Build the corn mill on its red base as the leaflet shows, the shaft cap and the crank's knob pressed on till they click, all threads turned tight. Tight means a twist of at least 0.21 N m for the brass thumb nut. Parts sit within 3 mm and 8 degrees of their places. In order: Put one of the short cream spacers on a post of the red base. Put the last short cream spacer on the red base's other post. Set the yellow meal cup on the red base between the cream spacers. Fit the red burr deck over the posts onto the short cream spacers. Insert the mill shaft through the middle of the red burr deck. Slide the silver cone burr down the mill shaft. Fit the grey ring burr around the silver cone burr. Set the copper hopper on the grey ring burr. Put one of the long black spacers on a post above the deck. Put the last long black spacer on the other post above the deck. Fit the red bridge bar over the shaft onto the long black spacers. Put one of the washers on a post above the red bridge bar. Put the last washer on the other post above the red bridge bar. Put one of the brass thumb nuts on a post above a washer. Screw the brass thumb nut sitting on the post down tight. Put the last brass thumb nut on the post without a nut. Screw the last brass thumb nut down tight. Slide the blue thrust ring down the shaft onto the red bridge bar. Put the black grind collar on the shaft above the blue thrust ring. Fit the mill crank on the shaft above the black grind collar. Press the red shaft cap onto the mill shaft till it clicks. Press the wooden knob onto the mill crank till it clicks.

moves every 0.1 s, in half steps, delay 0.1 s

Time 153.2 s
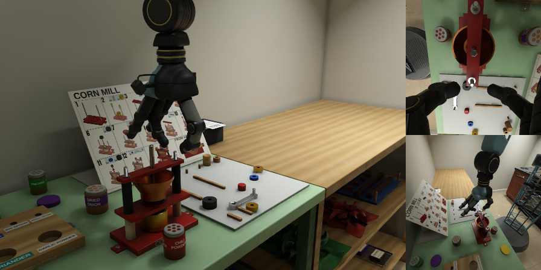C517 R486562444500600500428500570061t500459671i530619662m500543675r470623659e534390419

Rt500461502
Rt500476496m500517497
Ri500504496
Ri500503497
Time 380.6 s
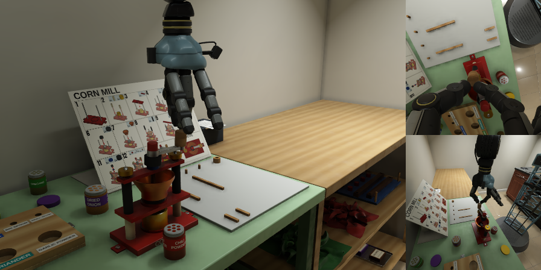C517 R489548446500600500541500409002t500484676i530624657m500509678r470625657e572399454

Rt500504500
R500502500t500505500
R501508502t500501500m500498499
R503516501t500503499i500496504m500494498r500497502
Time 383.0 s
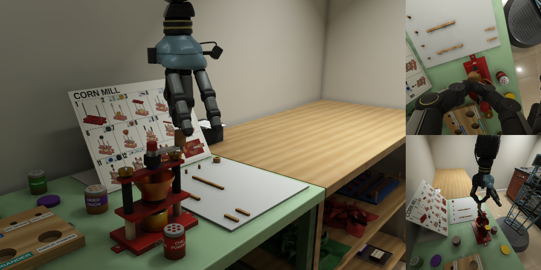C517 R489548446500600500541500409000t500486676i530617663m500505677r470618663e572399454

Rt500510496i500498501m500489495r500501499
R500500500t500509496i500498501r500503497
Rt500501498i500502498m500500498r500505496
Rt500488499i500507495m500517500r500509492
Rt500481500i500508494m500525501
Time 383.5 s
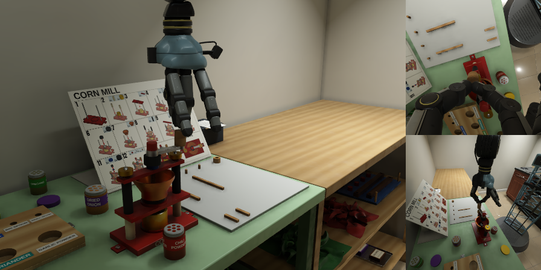C517 R489548446500600500541500409000t500486676i530615664m500505677r470617664e572399454

Ri500507495r500505496
Rr500505496
Rt500496500r500503497
Rt500499500m500501500
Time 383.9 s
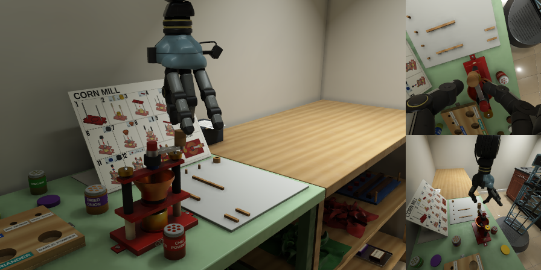C517 R489548446500600500541500409036t500469676i530624657m500529678r470624658e572399454

R500504500r500502498
R501518502
R501532502
R501536502
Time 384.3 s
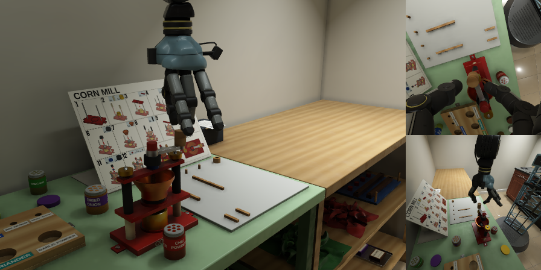C517 R489549446500600500542500409039t500468676i530625657m500530678r470622659e572400454

R501528502
hold
hold
hold
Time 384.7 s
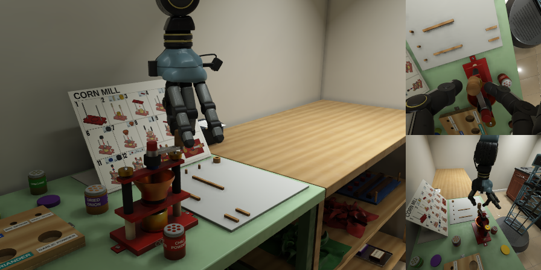C517 R489555446500600500541500409039t500468676i530625657m500530678r470623659e570403455

hold
Rt500503500m500498500r500502498
Rt500506500m500495500
Rm500495500
Rt500506500m500495500
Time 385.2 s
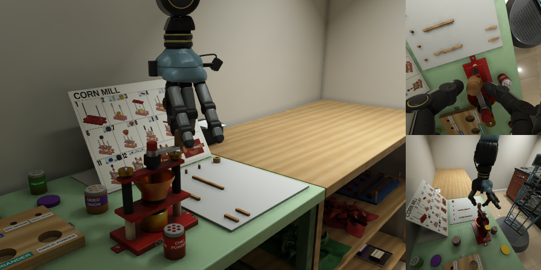C517 R489554446500600500541500409032t500471676i530625657m500527678r470622659e570403455

Rt500506500m500495500
Rt500505500m500495500
Rt500506500m500495500
Rt500506498i500499501m500491497r500502498
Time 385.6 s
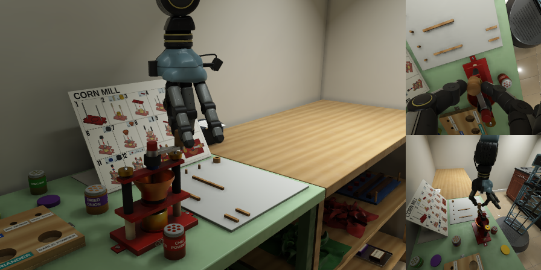C517 R489554446500600500541500409023t500477676i530625657m500523679r470622659e570403455

R499502498t500514494i500496504m500477490r500498501
Rt500522490i500492507m500465483r500495504
R500498500t500522490i500491507m500465483r500493505
R500486500t500523490i500492507m500464483r500495504
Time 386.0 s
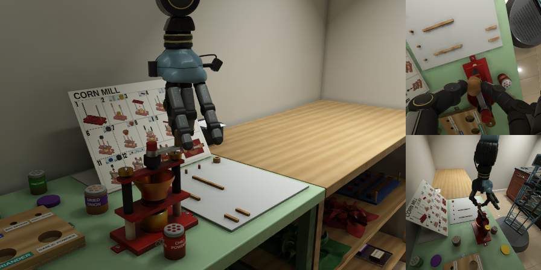C517 R489555446500600500541500409019t500479675i530619662m500521678r470615665e570403455

R500478500i500492506r500497502
Ri500492505r500499501
Ri500492505m500464482
R501498502r500497502
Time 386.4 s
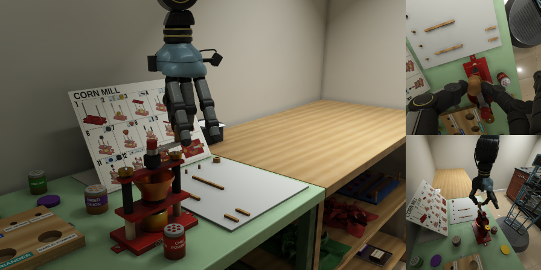C517 R489552446500600500541500409019t500479675i530608670m500521678r470610669e571401454

Ri500493504r500498501
hold
R500500500i500495503r500498501
R500506500i500497502r500496502
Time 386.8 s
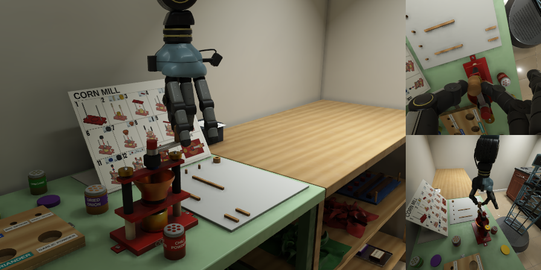C517 R489552446500600500542500409019t500479675i530601674m500521678r470607671e570401454

R499510498
R499510498498502501500i500499500r500496502
R497510499i500501499r500496502
R499512498500502500500i500500499r500496502
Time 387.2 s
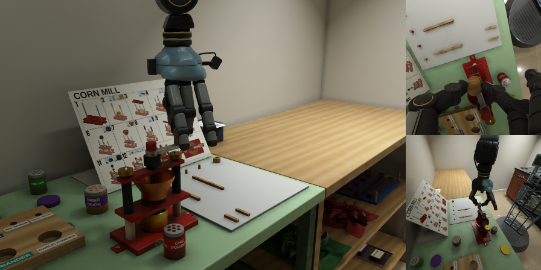C517 R488554446500600500541500409019t500479675i530599675m500521678r470602673e570402455

Ri500498501r500496502
R499504496
Ri500496502r500497501
Ri500498501
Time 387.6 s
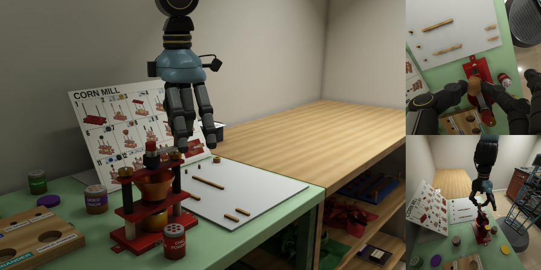C517 R489555446500600500540500408019t500479675i530597676m500521678r470598675e569403455

hold
Rt500515494m500476490r500499500
Rt500503499m500494498r500501500
Rt500499500m500500501
R497502499m500501500
Rt500500499
Rt500500499m500500499
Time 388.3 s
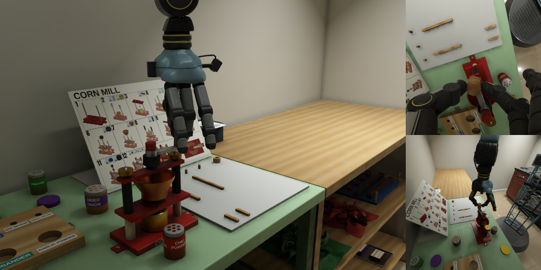C517 R488555446500600500540500408023t500477676i530596676m500523679r470597676e569403455

Rt500497500m500503500
Rt500491500i500512493m500507499r500511494
Rt500489501i500517490m500508500r500516490
Rt500493500i500516490m500504500r500516490
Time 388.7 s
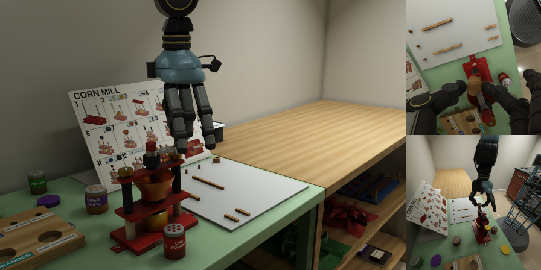C517 R488555446500600500540500409029t500474675i530598675m500526678r470600674e569403455

Rt500497500i500516489r500515489
Ri500513490r500512491
Rr500509493
Ri500505496
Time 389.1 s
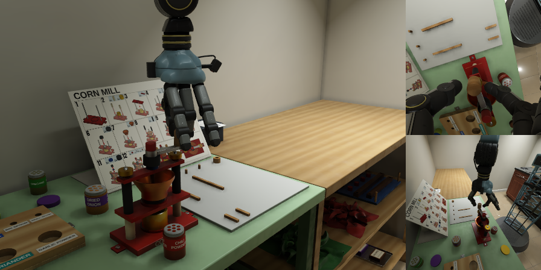C517 R488555446500600500540500409040t500467676i530620661m500531678r470620661e569403455

R500492500
R503472501e517488500
R505446507
R517424522r500501499
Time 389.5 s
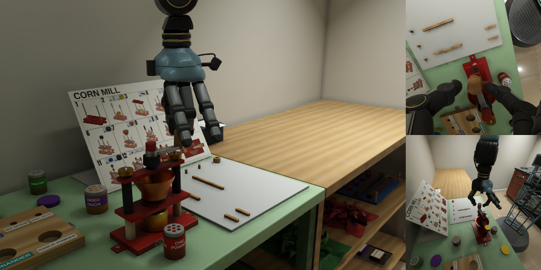C517 R488553446500600500540500409040t500467676i530625657m500531678r470624658e570402454

R527416539
R537422554
R541442559e568476505
R534470551
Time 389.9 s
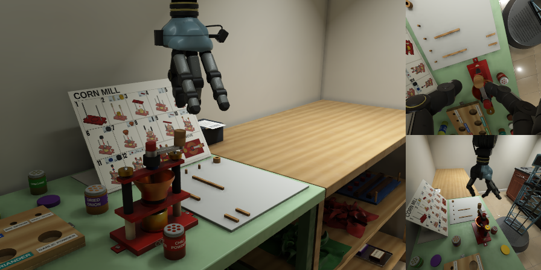C517 R493538452500600500540501409040t500467676i530625657m500531678r470624658e581393453

R523494534
R510502515
hold
R500500500
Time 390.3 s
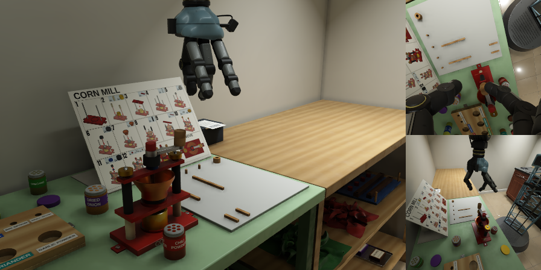C517 R498534460500600500540500409040t500467676i530625657m500531678r470623658e588392454

hold
hold
hold
hold
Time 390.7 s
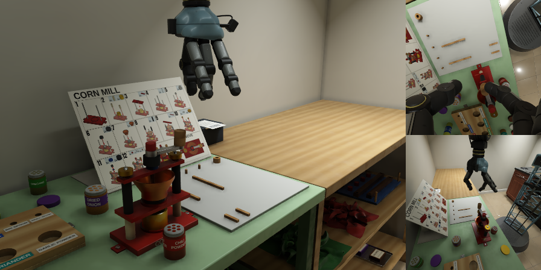C517 R498534460500600500540500409040t500467676i530625657m500531678r470623658e588392454

hold
hold
hold
hold
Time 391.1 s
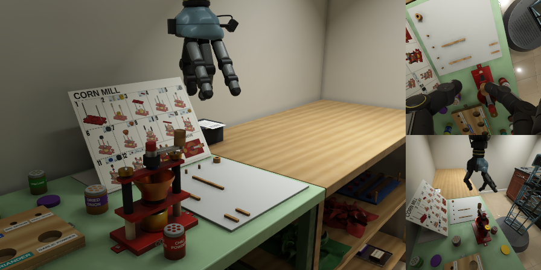C517 R498534460500600500540500409040t500467676i530625657m500531678r470623658e588392454

done
